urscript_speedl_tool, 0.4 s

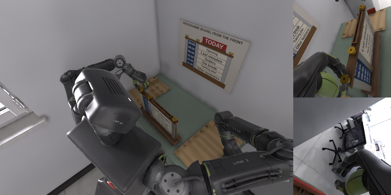R 290 800 270, -28 92 -27, 53 -8 -84, 13, tips 15 33 124, 24 61 125, 6 60 125, -10 40 66, -21 39 60. L -117 689 710, -1 100 1, -97 -1 24, 18, tips 16 -31 124, 24 -65 125, 6 -64 125, -10 -41 57, -21 -41 52. Base. Camera 939, -9 73 67, 99 12 0

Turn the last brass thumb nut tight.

speedl(in_tool([0.001, 0.000, 0.000, 0.00, 0.00, 0.00]), a=5) # right
rq_move(221) # right
set_thumb([0.000, 0.000, 0.000]) # right
set_index([0.000, 0.000, 0.000]) # right
set_middle([0.000, 0.000, 0.000]) # right
set_ring([0.000, 0.000, 0.000]) # right
set_little([0.000, 0.000, 0.000]) # right
speedl(in_tool([-0.005, -0.004, 0.000, 0.00, -0.02, 1.49]), a=5) # left
rq_move(247) # left
set_thumb([0.000, 0.017, 0.007]) # left
set_index([0.000, -0.009, 0.002]) # left
set_middle([0.001, -0.006, 0.003]) # left
set_ring([0.000, 0.000, 0.000]) # left
set_little([0.000, 0.000, 0.000]) # left
set_base([0.000, 0.000, 0.000])
